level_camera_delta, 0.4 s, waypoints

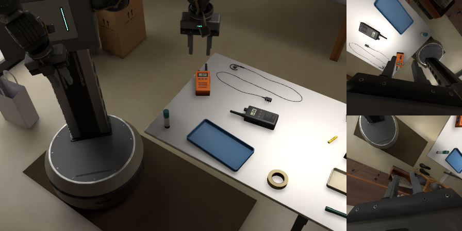R -356 778 807, 19 98 9, 97 -20 13, 30. L 54 751 902, 0 100 0, -99 0 14, 42. Camera 1934, -3 76 65, 100 4 0

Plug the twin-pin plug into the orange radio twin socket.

R560530530519510464490 L570550510500558499500
